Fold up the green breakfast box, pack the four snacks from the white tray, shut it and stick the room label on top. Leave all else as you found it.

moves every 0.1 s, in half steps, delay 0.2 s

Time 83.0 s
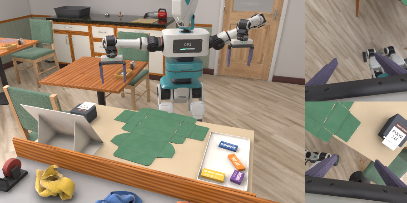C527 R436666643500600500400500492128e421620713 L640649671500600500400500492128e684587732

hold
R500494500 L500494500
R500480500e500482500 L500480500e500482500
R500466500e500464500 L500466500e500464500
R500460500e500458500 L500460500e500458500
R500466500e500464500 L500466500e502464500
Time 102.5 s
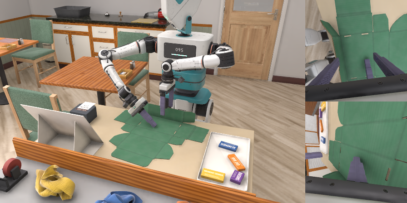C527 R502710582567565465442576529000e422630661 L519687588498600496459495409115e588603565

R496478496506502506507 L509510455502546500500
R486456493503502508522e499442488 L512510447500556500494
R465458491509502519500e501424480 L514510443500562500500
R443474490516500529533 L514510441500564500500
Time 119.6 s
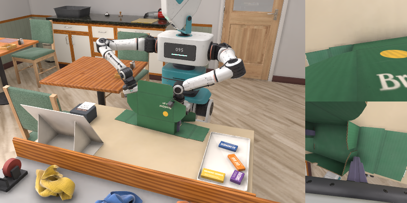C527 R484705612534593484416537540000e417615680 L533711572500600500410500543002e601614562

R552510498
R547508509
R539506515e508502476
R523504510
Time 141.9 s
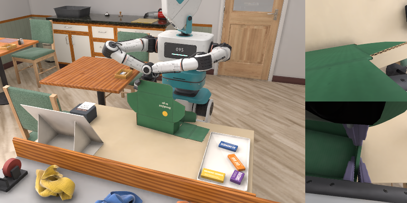C527 R485707608477588460410496543010e435611639 L482692597483599501413484546000e563610574

hold
hold
hold
hold
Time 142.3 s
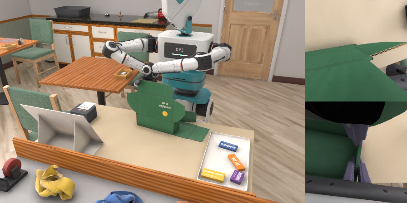C527 R485707608477588460410496543010e435611639 L482692597483599501413484546000e563610574

hold
hold
L500548502
hold
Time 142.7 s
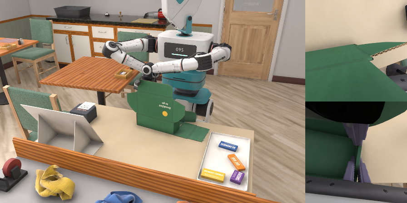C527 R485707608477588460410496543010e435611639 L482692597483599501413484546000e563610574

hold
hold
hold
hold
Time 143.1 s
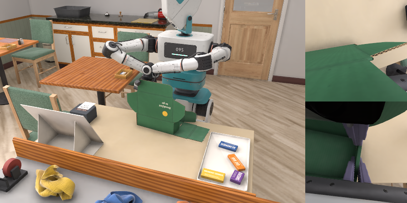C527 R485707608477588460410496543010e435611639 L482692597483599501413484546000e563610574

hold
hold
hold
hold
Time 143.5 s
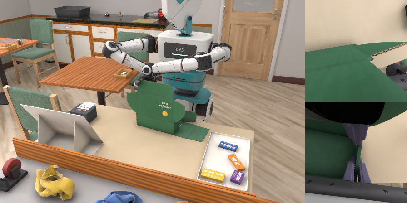C527 R485707608477588460410496543010e435611639 L482693597483599501413484546000e563610574

hold
hold
R500508504504500500495 L500522500
R500502500500500500500 L500496500
R498502498 L500480502
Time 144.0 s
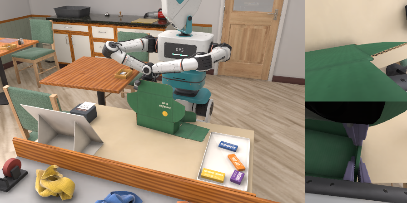C527 R485707608477588460410496543010e435611639 L482693597483599501413484546000e563610574

R496502498 L502466500
R486500495 L519464489
R475500490502496504500e478502525 L538466479
R461500481502496504500e469508542 L563470466502498498500e562470472
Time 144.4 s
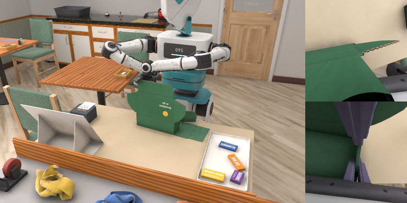C527 R485707607478589459410498543009e434611639 L482688598484599501413486546000e563607574

R452502477502496502500e466512552 L583472456504496496500
R448502472502496502500e468514554 L592476448506494496500
R450504474 L590482450508494497500
R457506479500498504500e484508531 L577486459506494494500
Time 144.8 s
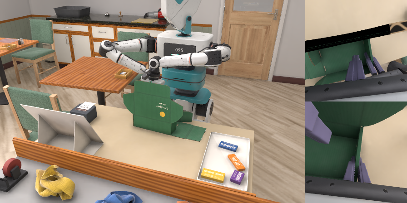C527 R477707603480589458408497540009e427612649 L495681590485599501412486545000e576601568

R467508484e488516523 L558492468504496494500
R481510491502500504500e493516510 L529496484
R490512497e502514494 L508500495
R496512502e505506486
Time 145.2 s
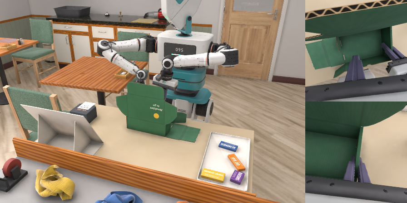C527 R469707598481589457407498537009e422614659 L512677581487599505410486541000e594600564

hold
hold
hold
L524508504508496507500
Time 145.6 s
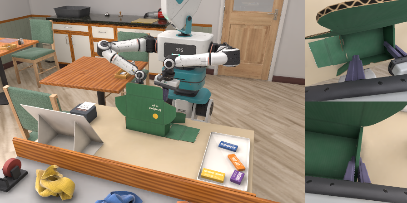C527 R468707598482589457407498537009e422615660 L513677581487599506410486541000e595600564

L550514508517494513500
L575520511525494518500
L589524516531494520500
L597526519533492522500
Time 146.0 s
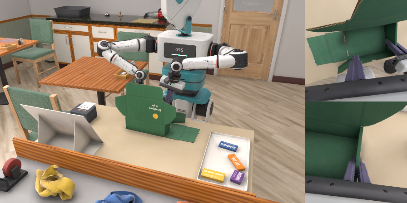C527 R468707598482589457407498537009e422615660 L520679582481597513410477536000e604603563

L597526519532492524500
L592530527530492524500
L582536536525494522500
L552548556513496519500
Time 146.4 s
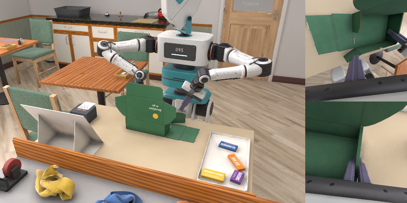C527 R468707598482589457407498537009e422615660 L542685587462586534414453523000e638615569

L517560571499496518500e545518541
L478574557489498517500
L454578527483498515500
L453550489479500513500
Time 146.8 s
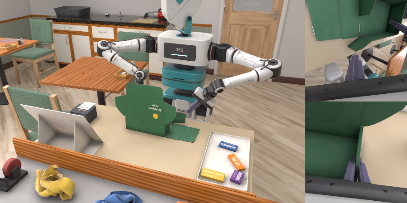C527 R468707598482589457407498537009e421615660 L550696599448577536422439517000e657622583

L463516457475500512500
L480500444483498507500
L492496443494498500500
L490496443495500490500
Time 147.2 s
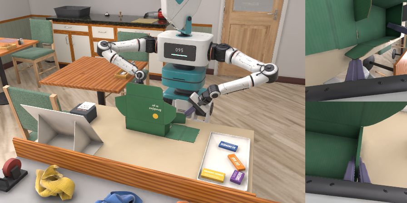C527 R468707598482589457407498537009e422615660 L542705596440576524429435527000e652627580

L480498444493500481500e454488465
L465500449490500475500e427482451
L455506461488500473500e409484448
L448510474488500473500e395484451
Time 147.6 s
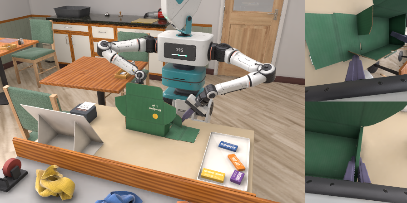C527 R468707598481589457407498537009e422615660 L538704584448583521423444530000e647626575

L443510486490498475500e389490460
L442512502491498481500e400498473
L447512516495500490500e419504484
L456512529e440506492
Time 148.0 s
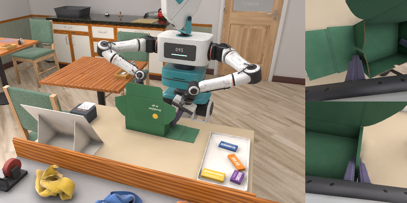C527 R468707598481589457407498537009e422615660 L526706580465593514413463533000e625622565

L461508537e456506495
L473506542
L483504541
L492502526
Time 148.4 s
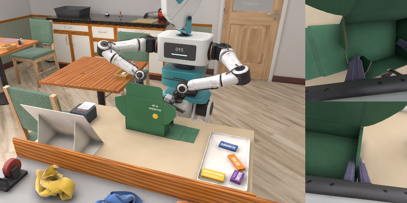C527 R468707598481589457407498537009e422615660 L517708586468594512412466534000e610623562

L500500504
L510500475
L522498449
L536496446
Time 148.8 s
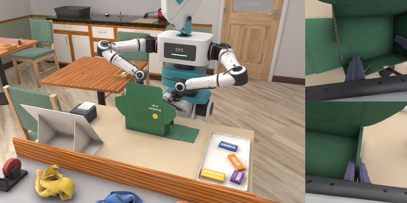C527 R468707598481589457407498537009e422615660 L516708590468594512413466534000e607624562

L551494455500500498510
L567486459495500486500
L577480453490500475540
L578486441488500469540e508462501
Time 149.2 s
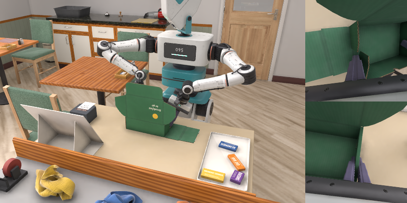C527 R468707598481589457407498537009e422615660 L526707579469594512412467534000e617623563

L575496433488500467540e496466500
L562504442490500473540
L547508459493500483540
L526504478497500492536
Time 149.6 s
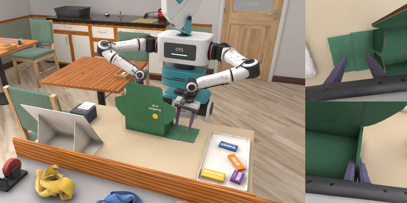C527 R468707598481589457407498537009e422615660 L542704567490599504407490536075e621615564

L509502491
hold
hold
hold
hold
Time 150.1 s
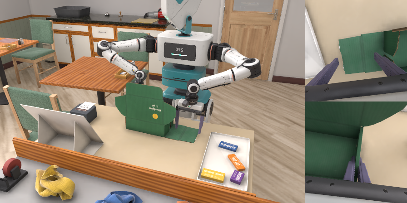C527 R468707598481589457407498537009e422615660 L547705563496600501407495536120e622615564

L496518498
L494534496500502500500
L496534496
L494524498
R498512500 L486512505502500502500
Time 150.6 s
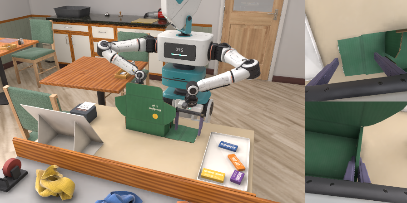C527 R468707598481589457407498537009e422615660 L547709562496600501407496537120e620616563

R500512500 L477502508502500504500
R502512500 L475500510503500508500
R504512498 L475498510
L475490510503500508500
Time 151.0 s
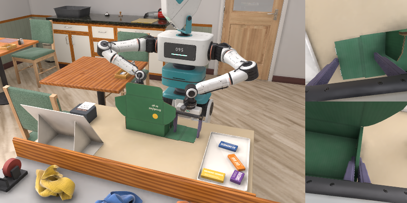C527 R468707598481589457407498537009e422615660 L545711563496600502407496537121e618618563

L475480510
L475470510
L473468512
L469466514
